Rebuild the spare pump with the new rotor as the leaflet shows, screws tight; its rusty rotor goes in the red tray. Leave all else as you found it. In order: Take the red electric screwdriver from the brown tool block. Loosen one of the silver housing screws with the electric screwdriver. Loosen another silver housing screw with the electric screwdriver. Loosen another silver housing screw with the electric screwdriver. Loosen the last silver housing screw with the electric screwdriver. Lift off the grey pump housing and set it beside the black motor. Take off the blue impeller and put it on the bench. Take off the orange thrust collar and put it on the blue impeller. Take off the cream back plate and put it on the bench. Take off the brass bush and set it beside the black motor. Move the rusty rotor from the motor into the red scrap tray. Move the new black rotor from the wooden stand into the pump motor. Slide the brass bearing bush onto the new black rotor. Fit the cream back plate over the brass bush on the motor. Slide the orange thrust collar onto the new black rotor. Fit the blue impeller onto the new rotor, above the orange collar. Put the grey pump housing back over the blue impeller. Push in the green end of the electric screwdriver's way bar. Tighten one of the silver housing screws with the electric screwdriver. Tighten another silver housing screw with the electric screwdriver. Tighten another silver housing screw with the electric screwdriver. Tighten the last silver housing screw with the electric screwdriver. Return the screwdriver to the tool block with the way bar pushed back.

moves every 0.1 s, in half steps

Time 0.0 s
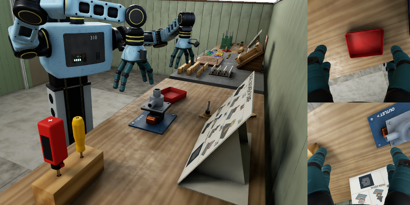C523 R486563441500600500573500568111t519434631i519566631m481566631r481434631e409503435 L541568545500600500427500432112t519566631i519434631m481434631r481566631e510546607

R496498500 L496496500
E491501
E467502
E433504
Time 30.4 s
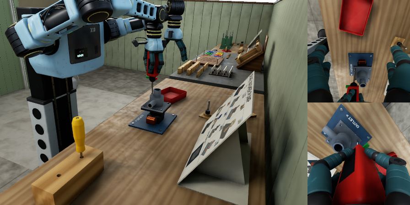C523 R502562488501600502465499594017t519484629i519517630m481518630r481483630e457499426 L525555527500600500591500459112t519566631i519434631m481434631r481566631e496520595

hold
hold
hold
hold
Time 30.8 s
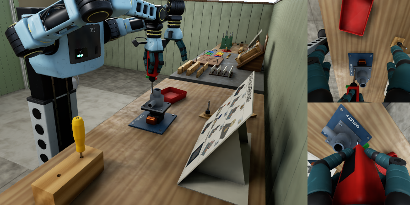C523 R502562488501600502465499594017t519484629i519517630m481518630r481483630e457499426 L525555527500600500591500459112t519566631i519434631m481434631r481566631e496520595

R499510498
hold
hold
R497510499
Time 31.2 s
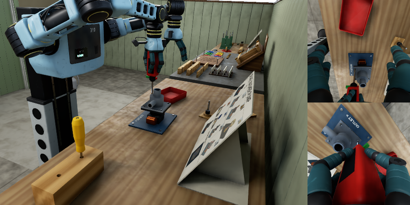C523 R502562488501600502465499594017t519484629i519517630m481518630r481483630e457499426 L525555527500600500591500459112t519566631i519434631m481434631r481566631e496520595

hold
hold
hold
hold
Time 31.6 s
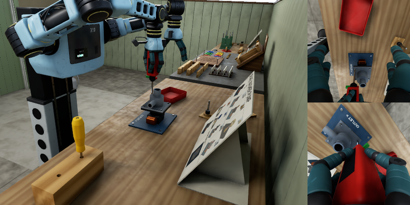C523 R502562488501600502465499594017t519484629i519517630m481518630r481483630e457499426 L525555527500600500591500459112t519566631i519434631m481434631r481566631e496520595

hold
hold
hold
hold
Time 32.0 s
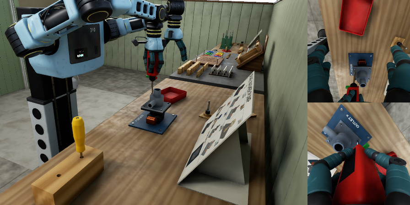C523 R502562488501600502465499594017t519484629i519517630m481518630r481483630e457499426 L524555527500600500591500459112t519566631i519434631m481434631r481566631e496520595

hold
hold
hold
hold
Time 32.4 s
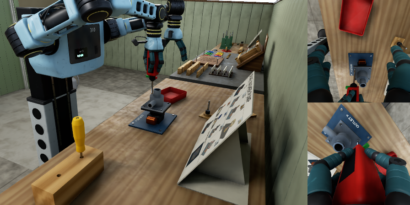C523 R502561488501600502465499594017t519484629i519517630m481518630r481483630e457499426 L524555527500600500591500459112t519566631i519434631m481434631r481566631e496520595

R498504496501498502500
R499494494503498501500
R502488495
R506484495
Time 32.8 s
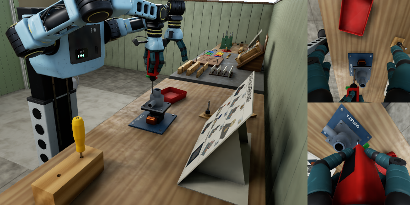C523 R503561488501600503464497593017t519484629i519517630m481518630r481483630e456499425 L525556527500600500591500459112t519566631i519434631m481434631r481566631e496520595

R518478492
R534478487
R552484479
R565490470
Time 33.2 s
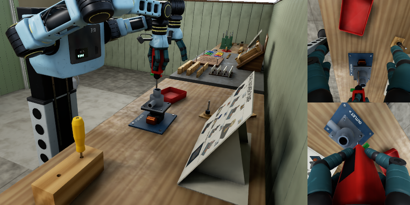C523 R508558486500600503464497593017t519484629i519517630m481518630r481483630e457500427 L525555527500600500591500459112t519566631i519434631m481434631r481566631e496520595

R566494466
R555498466
R537506474
R519512485
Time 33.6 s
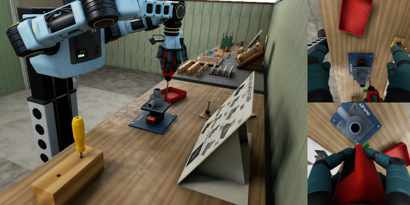C523 R519559480500600503464497593017t519484629i519517630m481518630r481483630e460504430 L525555527500600500591500459112t519566631i519434631m481434631r481566631e496520595

R506510493
hold
hold
hold
R497498499
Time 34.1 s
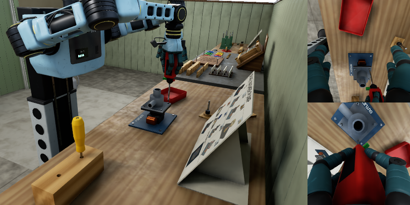C523 R520561480501600503464497593017t519484629i519517630m481518630r481483630e460504430 L525555527500600500591500459112t519566631i519434631m481434631r481566631e496520595

hold
R497502499
R497504499
R496512500
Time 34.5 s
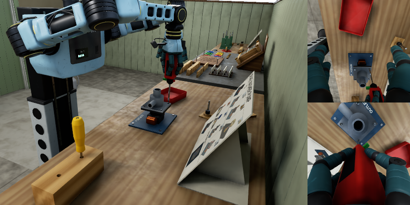C523 R521562480501600503464497593017t519484629i519517630m481518630r481483630e460505430 L525555527500600500591500459112t519566631i519434631m481434631r481566631e496520595

R496514500
R495512498
R497512499
hold
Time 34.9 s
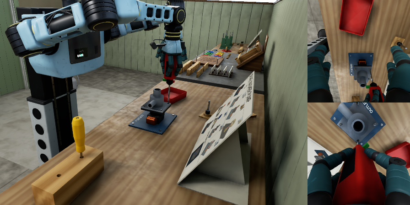C523 R520562480501600503465498593017t519484629i519517630m481518630r481483630e460505430 L524555527500600500591500459112t519566631i519434631m481434631r481566631e496520595

hold
hold
hold
hold
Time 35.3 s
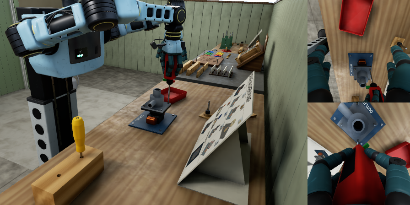C523 R520562480501600503464498593017t519484629i519517630m481518630r481483630e460505430 L524555527500600500591500459112t519566631i519434631m481434631r481566631e496520595

hold
R499512498
hold
hold
